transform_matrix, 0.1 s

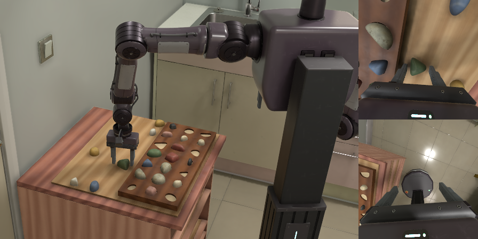R 373 -44 983, 0 0 -100, 0 -100 0, 110. L 214 555 832, 0 0 -100, 24 97 0, 58. Base. Camera -1308 551 1915, 85 -11 -51, -10 -99 5
right matrix: 1.000 0.000 -0.002 0.373 0.000 -1.000 -0.002 -0.044 -0.002 0.002 -1.000 0.983; gripper: 0.110
left matrix: -0.972 0.236 0.001 0.214 0.235 0.972 -0.005 0.555 -0.002 -0.004 -1.000 0.832; gripper: 0.058
base: 0.000 0.000 0.000

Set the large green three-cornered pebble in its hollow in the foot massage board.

right matrix: 1.000 0.000 -0.003 0.373 0.000 -1.000 -0.002 -0.044 -0.003 0.002 -1.000 0.983
left matrix: -0.972 0.236 0.002 0.214 0.236 0.972 -0.006 0.555 -0.003 -0.005 -1.000 0.830; gripper: 0.038
